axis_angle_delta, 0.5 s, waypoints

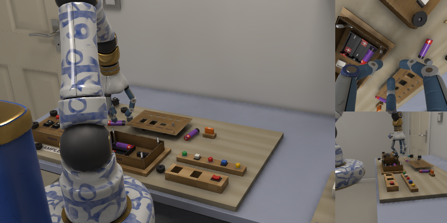R 479 219 116, 8 0 -100, 99 11 8, 38, tips 0 -27 147, 23 14 147, -24 14 147. Base. Camera -603 -592 766, 78 45 -44, 47 -88 -7

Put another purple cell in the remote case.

position: 7.8 7.5 -1.6; rotation: 0.05 -0.09 0.99 12.6; gripper: 3.9; thumb: 0.0 0.0 0.0; index: 0.0 0.0 0.0; middle: 0.0 0.0 0.0
base: 0.0 0.0 0.0
